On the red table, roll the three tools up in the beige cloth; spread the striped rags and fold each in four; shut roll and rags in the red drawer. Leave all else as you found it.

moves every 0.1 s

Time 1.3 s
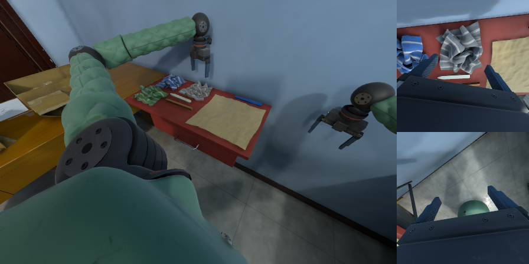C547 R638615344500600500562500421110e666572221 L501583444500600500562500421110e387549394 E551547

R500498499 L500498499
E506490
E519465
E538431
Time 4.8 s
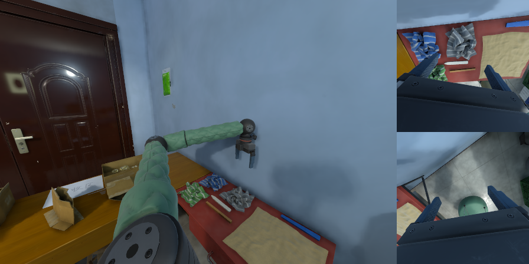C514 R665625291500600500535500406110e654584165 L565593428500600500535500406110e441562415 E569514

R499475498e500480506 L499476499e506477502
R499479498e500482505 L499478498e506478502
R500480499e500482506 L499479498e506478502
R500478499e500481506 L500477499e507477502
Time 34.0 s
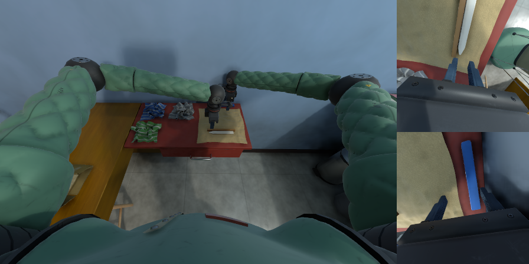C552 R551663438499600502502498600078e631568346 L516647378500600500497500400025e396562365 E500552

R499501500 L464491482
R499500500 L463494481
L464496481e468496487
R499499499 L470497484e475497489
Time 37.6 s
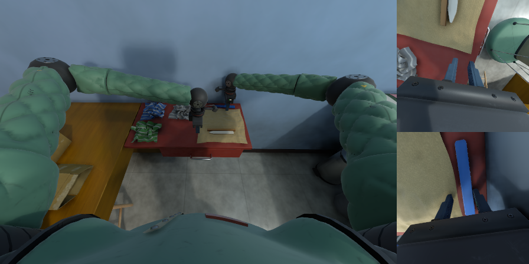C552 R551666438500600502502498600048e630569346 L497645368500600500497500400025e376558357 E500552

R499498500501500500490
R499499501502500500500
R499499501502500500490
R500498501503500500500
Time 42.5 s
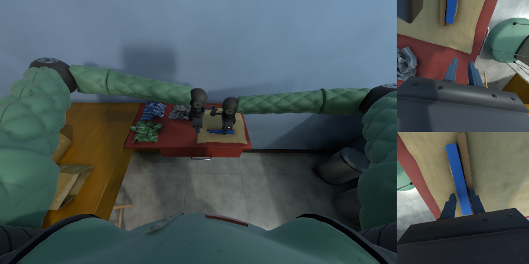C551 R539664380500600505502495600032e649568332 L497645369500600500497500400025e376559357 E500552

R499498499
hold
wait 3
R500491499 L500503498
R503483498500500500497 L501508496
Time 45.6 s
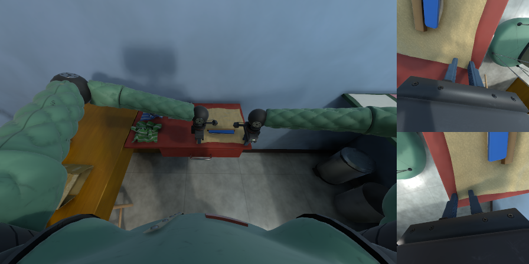C551 R568667362501600505502495600026e672567304 L499667366500600500497500400025e380572358 E500552

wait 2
R499499499 L499499499
R499500499 L499500499
R499501499 L499501499
L499501499
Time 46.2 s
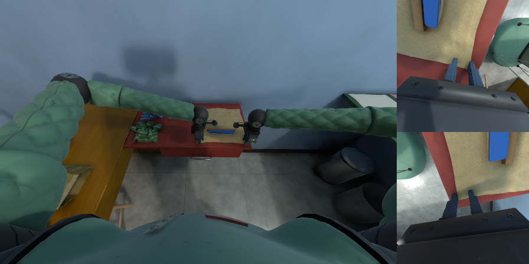C551 R568668362501600505502495600026e671567304 L499668366500600500497500400025e380572358 E500552

R499500499 L499501499
R499501499 L499501499
R499501499500500500496 L499501499500500500497
hold
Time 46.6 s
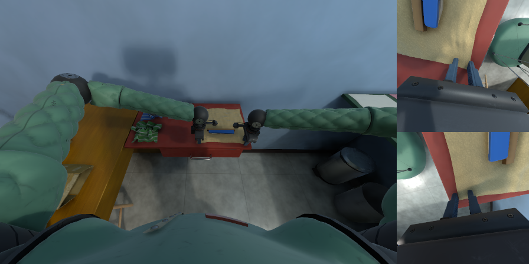C551 R568668362501600504502496600022e671567305 L499668366500600500497500400022e381572359 E500552

hold
R500500500500500500497
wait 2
R499501499
hold
R499500499
R499500499500500500503
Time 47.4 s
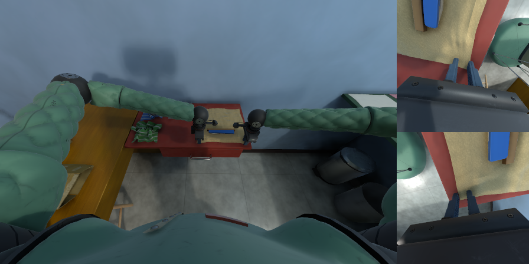C551 R568668362501600504502496600019e671567305 L499668366500600500497500400022e381572359 E500552

hold
hold
R499500499
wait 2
R499501499501500500497
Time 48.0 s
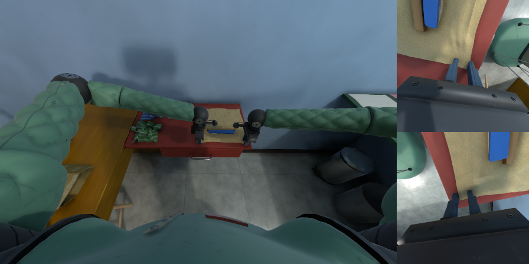C551 R568668362501600504502496600022e671567305 L499668366500600500497500400022e380572359 E500552

hold
hold
R499500500
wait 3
R499500500500500500503
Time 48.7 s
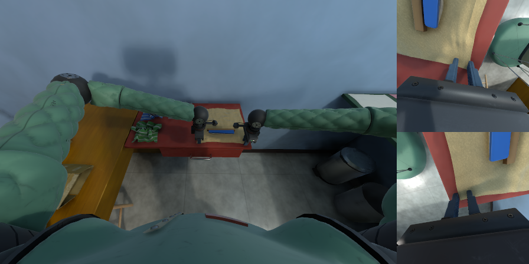C551 R568668362501600504502496600020e671567304 L499668366500600500497500400022e380572359 E500552

hold
hold
hold
R499501499
hold
R499500499
hold
hold
hold
R499501499
hold
hold
R499500499
hold
hold
hold
R499501499
hold
hold
R499500499
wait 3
R499501499
hold
hold
R499500499
R499500499501501500495 L499501499500500500495
hold
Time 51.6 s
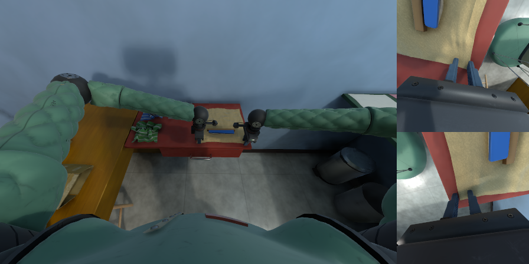C551 R568668362500600504503496600023e671567304 L499668366500600500497500400022e380572359 E500552

R499501499500500500500
hold
R499500500
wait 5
R499501499
hold
R499500499
hold
hold
hold
R499501499
hold
R499500499
hold
hold
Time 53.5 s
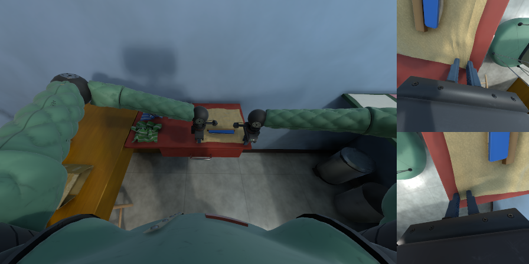C551 R568668362500600504503496600018e671567304 L499668366500600500497500400017e380572359 E500552

hold
hold
R499501499
hold
hold
R499500499
hold
hold
hold
hold
hold
R499501499
hold
hold
R499500499
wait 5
R499501499
hold
R499500499
hold
hold
hold
hold
R499501499
hold
R499500499500500500495 L499501499500500500495
hold
hold
hold
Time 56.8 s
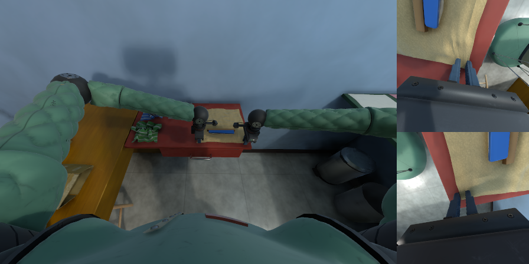C551 R568668362500600504503496600014e671567304 L499668366500600500497500400013e380572359 E500552

R500501499500500500496 L499501499500500500497
R500501500500500500496 L499501499500500500497
R500500500500500499497 L499501499499500500497
hold
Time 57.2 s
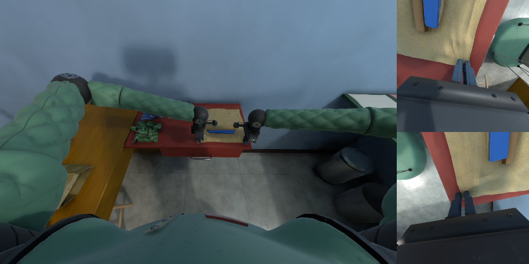C551 R568668362500600504503496600009e672567304 L499668367500600500497500400005e381572359 E500552

R499501499500500500497 L499501499500500500497
hold
R499501499 L499501498500500500507
hold
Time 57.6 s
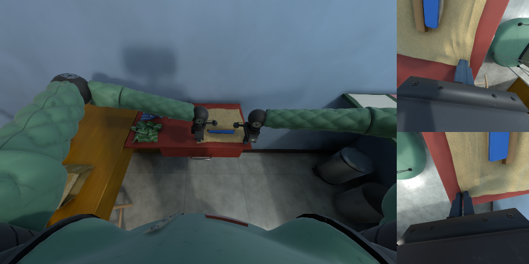C551 R568668362500600504503496600006e672567304 L499668366500600500497500400000e381572359 E500552

R499500499
R500500499500500500509
R500501500500500500490 L499501499500500500495
hold
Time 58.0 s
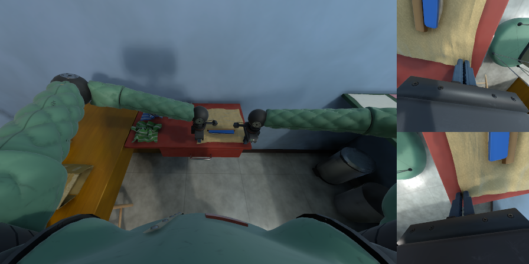C551 R568668362500600504503496600006e672567304 L499668366500600500497500400003e381572359 E500552

R499499499
hold
R499500499
hold
L499500499
L499501499
hold
R499501499
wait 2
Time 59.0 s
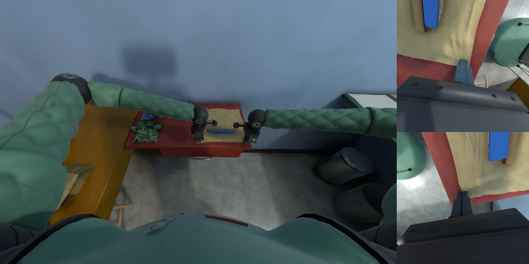C551 R568668362500600504503496600001e672568304 L499668366500600500497500400000e380572359 E500552

R499499500 L499499499500500500510
R499497500 L499497499500500500528
R499494500 L499496498
R499491500 L499494497501499500500
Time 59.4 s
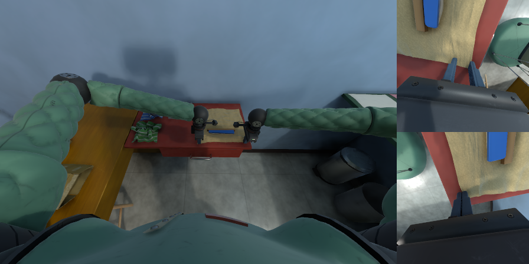C551 R568667362500600504503496600000e672567304 L499667366500600500497500400028e380572358 E500552

R499490501 L499496496502499500500
R499490502 L499498496503500500500
R499492502 L499501497503500500500
R499494502 L499501498
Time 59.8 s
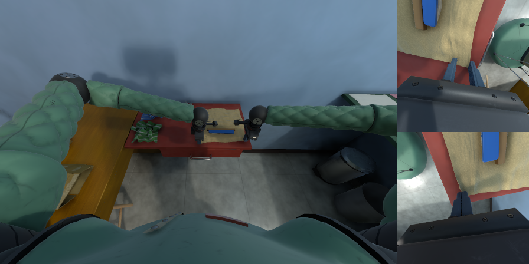C551 R568664363500600504503496600000e672566304 L499667365500600503498503400028e380572358 E500552

L499501498501500500500
L499499499501500500500
L499499499
hold
R500498499
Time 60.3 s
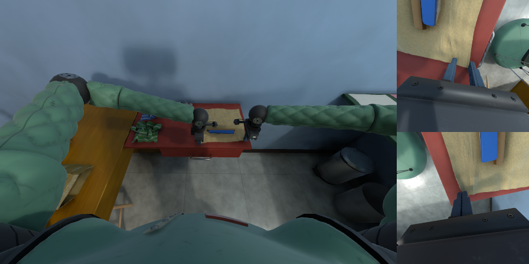C551 R568663364500600504503496600000e672566304 L499667365499600504498504400028e380572358 E500552

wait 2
R499499499
L499500499
L499501499
L499502499
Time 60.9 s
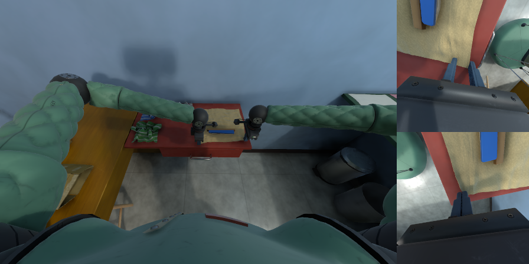C551 R568663364500600504503496600000e672566304 L499668365500600504498504400028e380572358 E500552

L500502499
hold
L499502499500500500486
hold
hold
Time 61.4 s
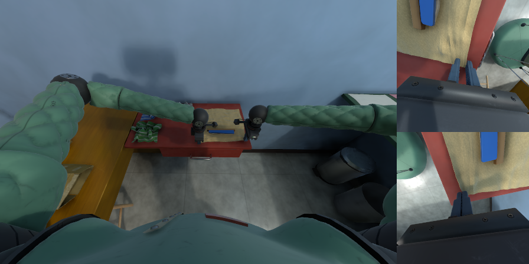C551 R568663364500600504503496600000e672566304 L499668365499600504498504400014e380572358 E500552

L499501500
L499501500501500499493
L499501500501500499493
L499501499500500500495
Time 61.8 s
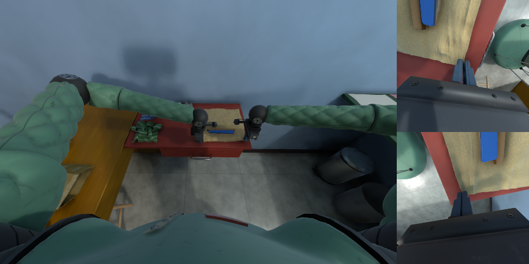C551 R568663364500600504503496600000e672566304 L499668365500600504498504400004e379573358 E500552

hold
hold
hold
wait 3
L499500500
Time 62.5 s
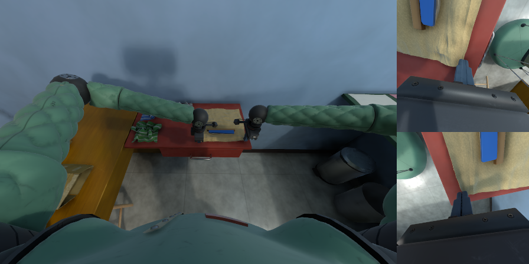C551 R568663364500600504503496600000e672566304 L499668365500600504498504400000e380573358 E500552

L499498500
L499496500501500500520
L499496500
L500496501500500500530
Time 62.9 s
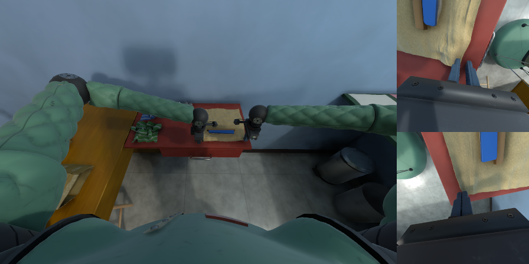C551 R568663364500600504503496600000e672566304 L499667365500600505498505400025e380572358 E500552

L500498501
L500499501
hold
hold
hold
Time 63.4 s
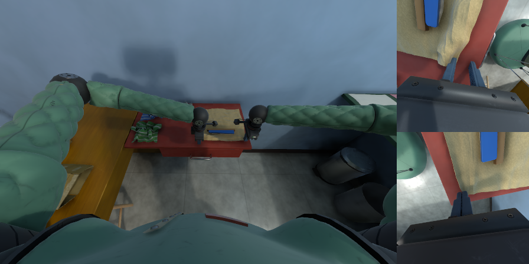C551 R568663364500600504503496600000e672566304 L499667366500600504498504400030e380572358 E500552

L499497498499500500500
L499496496498500500500
L499493496498500500500
L499491496497500500500
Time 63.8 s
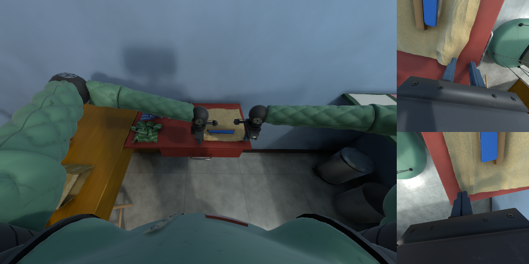C551 R568663364500600504503496600000e672566304 L499665365500600502498502400030e380572358 E500552

L499490498
L499490499
L499492500
L499493500
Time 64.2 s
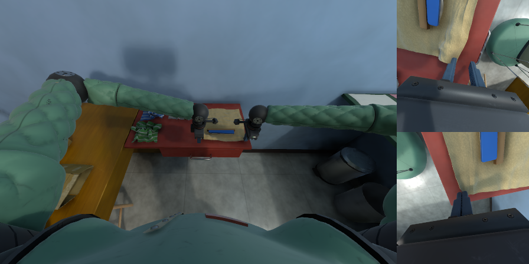C551 R568663364500600504503496600000e672566304 L499662365500600500498500400030e379570358 E500552

hold
hold
hold
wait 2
L501499502
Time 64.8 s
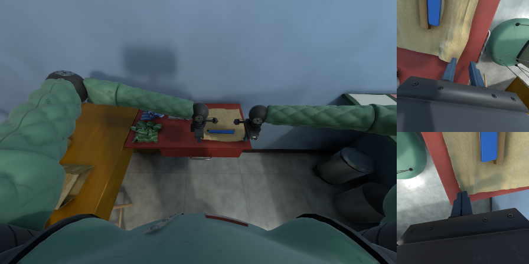C551 R568663364500600504503496600000e672566304 L499662365500600500498500400030e379569358 E500552

L502498505
L502498509
L502499511
L501502509502500499500
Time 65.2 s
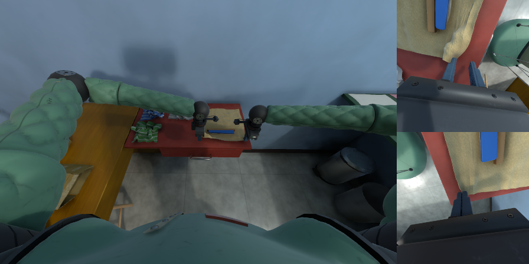C551 R568663364500600504503496600000e672566304 L500662368500600500498500400030e380569359 E500552

L500505504503500499500
L499510501
L500512499e506506502
L499511499e507505502
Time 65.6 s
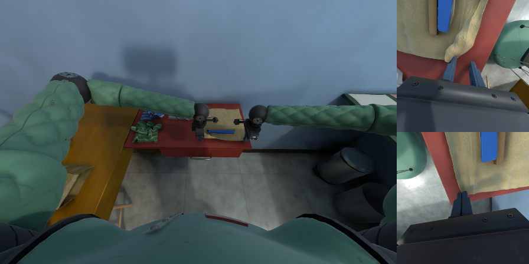C551 R568663364500600504503496600000e672566304 L501665370500600503498503400030e381571359 E500552

L499507500e504505501
L499503499e503506500
hold
hold
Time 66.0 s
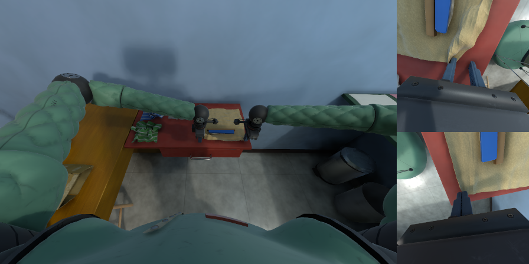C551 R568663364500600504503496600000e672566304 L501668370500600503498503400030e381572359 E500552

hold
hold
L499500499
L499501499
L499502499
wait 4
L499501498
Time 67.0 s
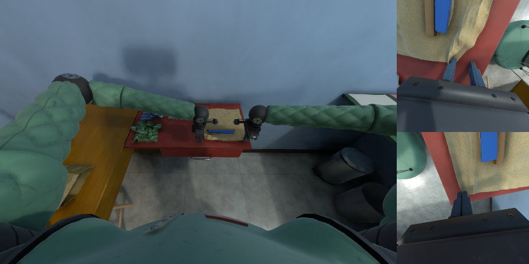C551 R568663364500600504503496600000e672566304 L501668370500600503498503400030e381572359 E500552

L499501496498500500500
L499500494496500501500
L499500491495500501500
L499500490496500500500
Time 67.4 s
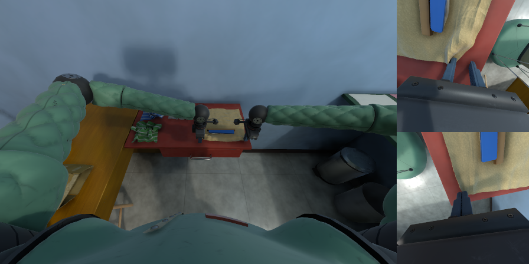C551 R568663364500600504503496600000e672566304 L501668368500600498498498400030e381573359 E500552

L499501490497500500500
L498501490
L498501490
L498500490
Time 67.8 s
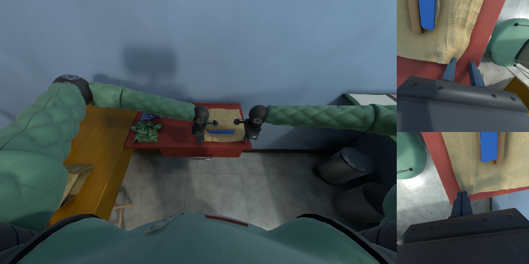C551 R568663364500600504503496600000e672566304 L500668364500600497498497400030e381573358 E500552

L499501491
L499501491
L498500490
L498500491
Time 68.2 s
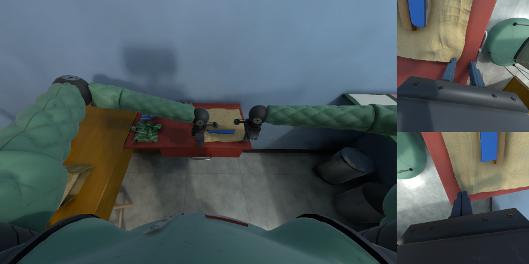C551 R568663364500600504503496600000e672566304 L500668361500600497498497400030e380574358 E500552

L498500491
L498501492
L498501493
hold
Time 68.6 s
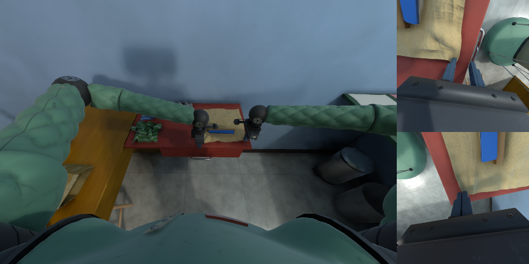C551 R568663364500600504503496600000e672566304 L500668359500600497498497400030e380574358 E500552

L499500496
hold
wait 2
L499498499
L499494499500500500500
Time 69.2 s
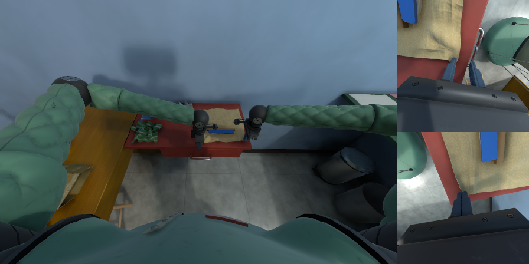C551 R568663364500600504503496600000e672566304 L499667358500600497498497400030e380574358 E500552

L500489499
L500486500501500500500
L499485503502500500500
L499486505
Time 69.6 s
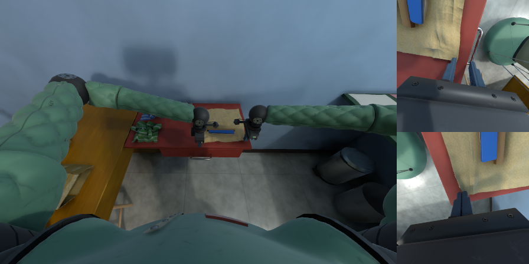C551 R568663364500600504503496600000e672566304 L499663359499600498498498400030e379572358 E500552

L500489504502500499500
L500492503
L499495502
hold
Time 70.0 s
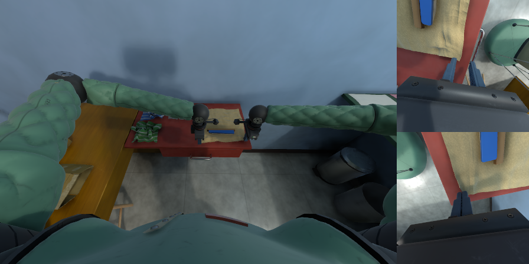C551 R568663364500600504503496600000e672566304 L500660361500600500498500400030e378570358 E500552

hold
hold
L502499501
L504500503501500500497
L507502505
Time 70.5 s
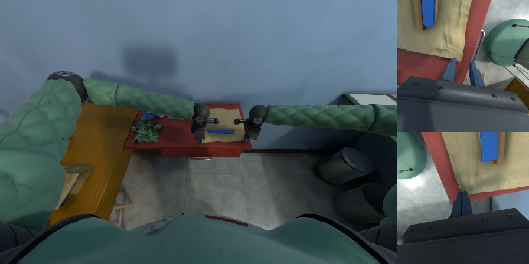C551 R568663364500600504503496600000e672566304 L501660362500600500498500400030e379570358 E500552

L508504506502500500500
L507507505
L505509504
L503511502501500500500e509506503
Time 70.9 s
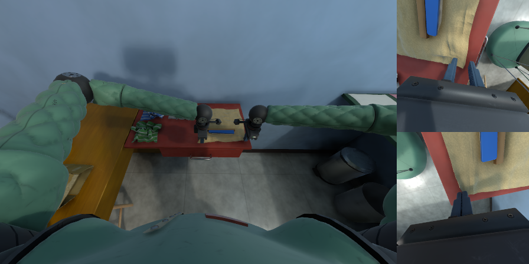C551 R568663364500600504503496600000e672566304 L504663364500600502498502400027e383572359 E500552

L502512501
L501510500
L499507500
hold
